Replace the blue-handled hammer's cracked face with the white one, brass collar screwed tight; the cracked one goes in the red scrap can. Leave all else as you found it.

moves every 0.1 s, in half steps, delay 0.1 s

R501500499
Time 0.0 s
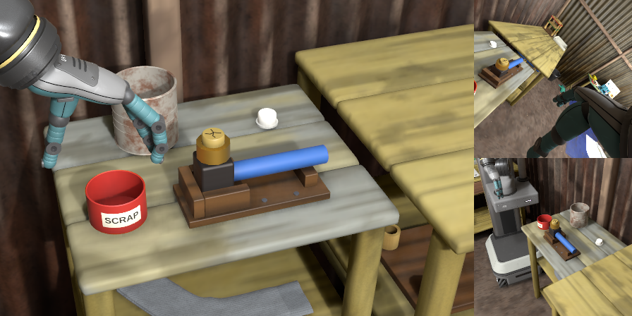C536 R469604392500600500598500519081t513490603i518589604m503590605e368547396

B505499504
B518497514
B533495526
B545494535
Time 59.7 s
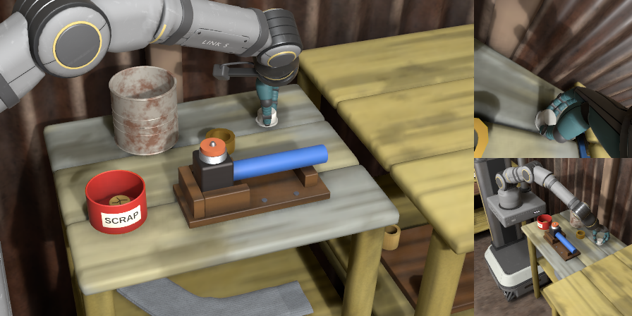C536 R514663503500600500512500599022t512522604i521557605m506556605e453592434

R489410471
R481398449
R472398427501500501500
R463408409
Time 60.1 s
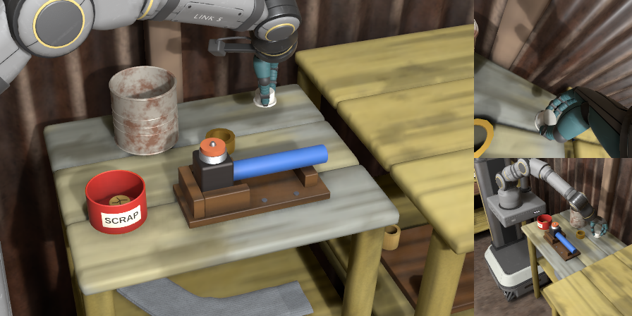C536 R513649498500600500512500599022t512521604i521556605m505555605e450585431

R457420394
R452434386
R449446380
R448456376
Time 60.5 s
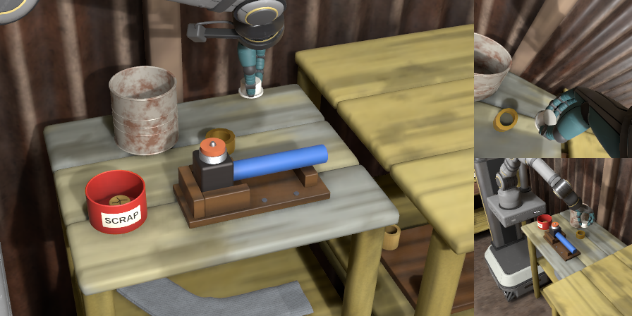C536 R506637482500600501512499599022t512521604i521556605m505555605e441570421

R448468373
R449480374
R453492382
R463506406
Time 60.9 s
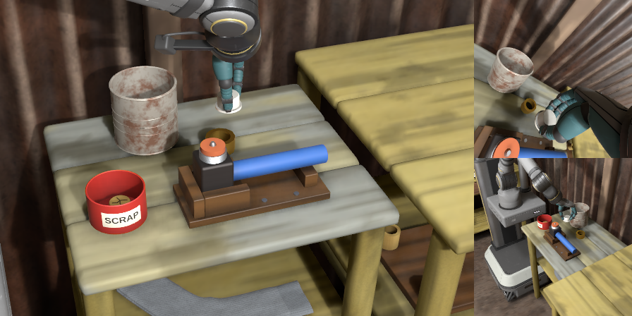C536 R498632463500600501512499599022t512521604i521556605m505555605e430561411

R473516434
R485516461
hold
hold
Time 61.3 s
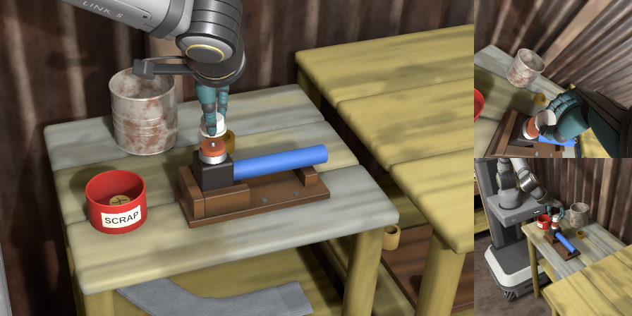C536 R494634453500600501512499599022t512521604i521556605m505555605e424558407

hold
hold
R500508500
R501516501
R503524500
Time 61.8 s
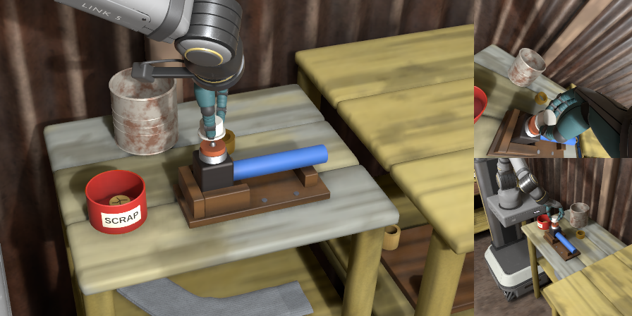C536 R493634452500600500512500599022t512521604i521556605m505555605e424558407

R503524500t503521494m500491497
R503522500
R500518500
hold
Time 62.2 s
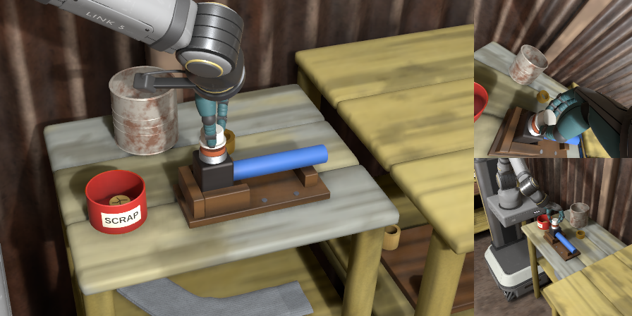C536 R494638452500600500512500599022t513522605i521556605m505555605e425558407

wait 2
Rt502516495i498491497m500493497
R500502500t501505499i499497499m500498499
Rt500499500i500501500m500501500
Rt500499500i500502500
Rt500499500i500502500m500502500
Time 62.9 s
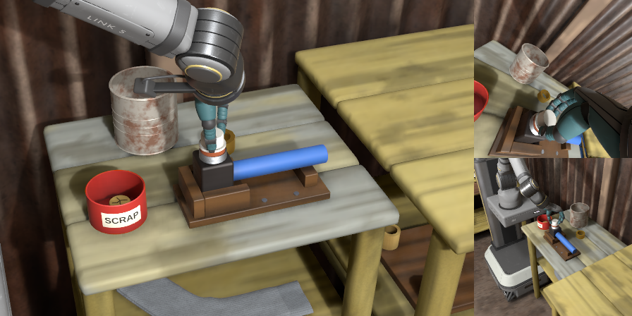C536 R494639452500600500512500599025t512519605i521557605m505556605e426559407

R501498499t500498500i500502500m500503500
R501482499t500495500i500505500m500507500
R501464504t501490500i500510500m500513500
R502446528500502500500t501487500i500514500m500515500
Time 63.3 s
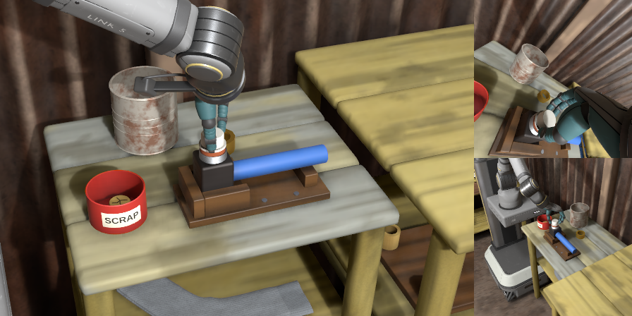C536 R494638452500600500512500599033t512516605i521562605m505561605e426559407

R503442561t500490500
R505460595i499506500m500505500
R507490620500504500500
R508528628
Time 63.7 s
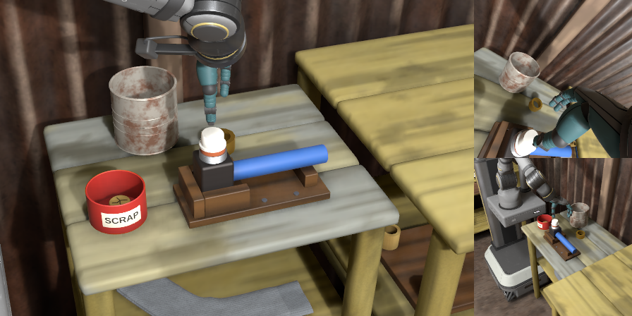C536 R494631462500600500513500599056t513505605i520574605m505574605e424558409

R507558623501504499500
R506586602e548534551
R502602578501504499500
R502596548
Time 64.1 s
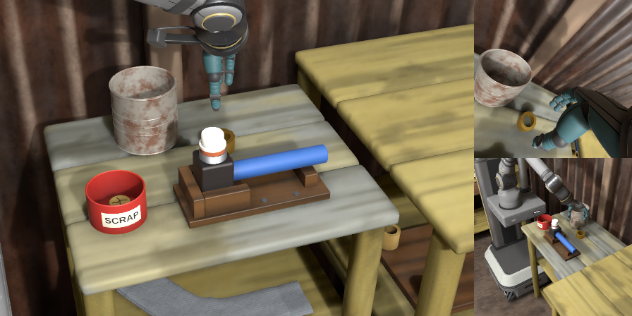C536 R495638478500600500515500599057t512504605i520574605m505574605e432562415

R502578526
R501548510
R500524503
hold
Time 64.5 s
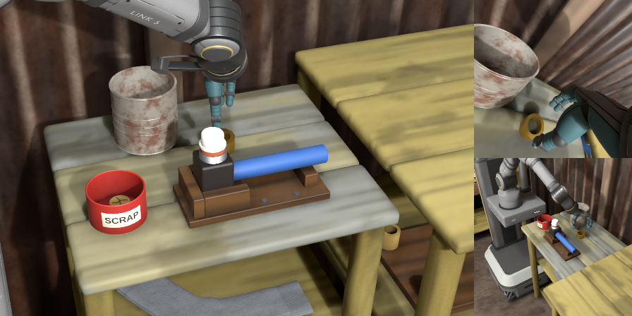C536 R496651485500600500516500599057t512504605i520574605m505574605e437567420

hold
hold
hold
R501518499
R501534499
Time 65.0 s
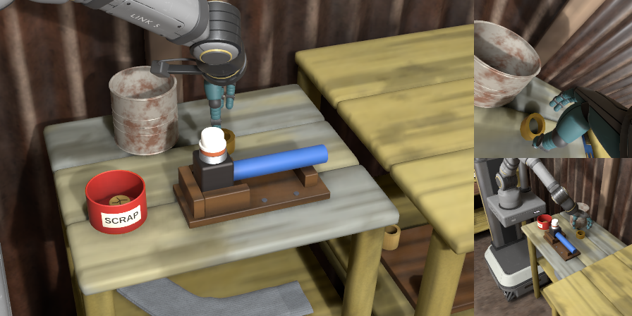C536 R495652485500600500516500599057t512504605i520574605m505574605e438567420

R500550497
R500554497500498500500
R500548497
R501540499
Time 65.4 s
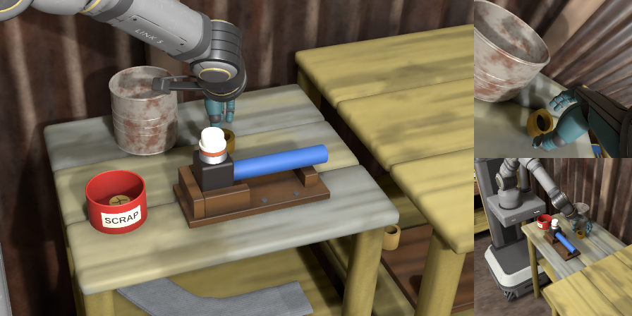C536 R496659485500600500516500599057t512504605i520574605m505574605e440569421

R500526500500500500500
hold
hold
hold
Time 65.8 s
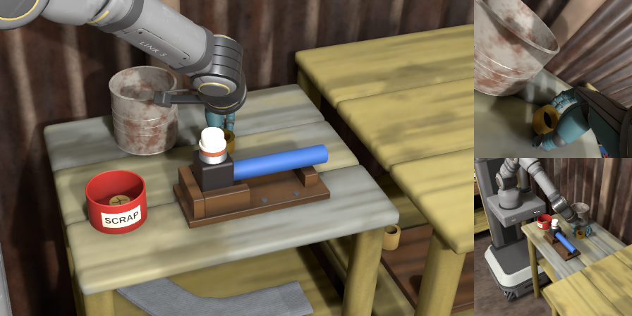C536 R496664485500600500515500599057t512504605i520574605m505574605e443571421

hold
Rt500501500i500498500m500497500
Rt500507500i500492500m500492500
R500498497t500511500i500489500m500488500
Rt500510500i500489500m500488500
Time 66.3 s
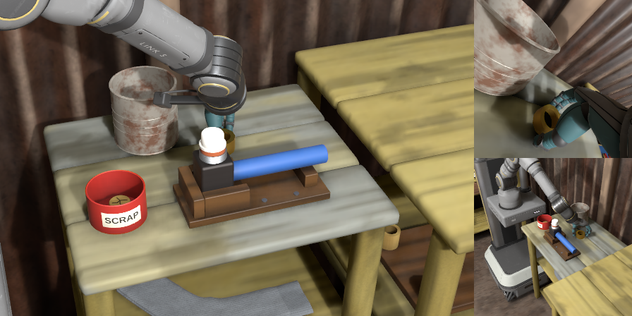C536 R496664485500600500515500599049t512508605i520569606m505569606e443571421

Rt500510500i500488500m500488500
Rt501507499i500497499m500497498
Rt502526494i499490498m500491496
Rt505542485i498483495m499484493
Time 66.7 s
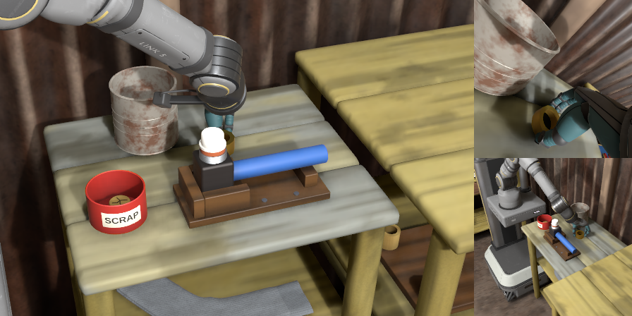C536 R495664484500600500515500599040t512510605i520563606m505563606e443571421

Rt505543482i498479494m499480492
R500498500t505544480i497475492m499476490
Rt505543481i497474492
hold
